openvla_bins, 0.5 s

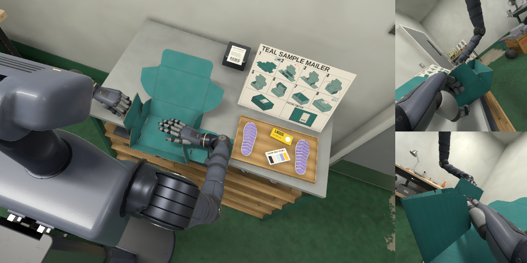R -107 45 1131, -70 25 67, -65 -61 -45, 29, tips 56 104 74, 27 144 97, 4 154 102, -17 145 98, -40 122 85. L -313 -72 1066, 35 55 76, -88 -8 46, 35, tips 15 -22 124, 21 -71 126, 4 -73 125, -12 -72 122, -28 -74 109. Base. Camera 1856, 10 -46 -88

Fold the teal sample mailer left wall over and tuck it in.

128 128 128 128 128 128 79 128 128 128 128 128 128 128 128 128 128 128 128 128 128 128 128 135 140 146 77 157 92 128 128 128 128 128 128 128 128 128 128 128 128 128 128 128 128 128 128
